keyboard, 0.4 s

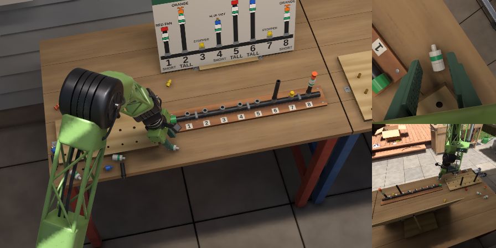R -73 1695 897, 35 94 -7, -19 0 -98, 37. Base. Camera 1736, -1 87 50, 100 1 0

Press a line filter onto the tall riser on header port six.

> f4 s1
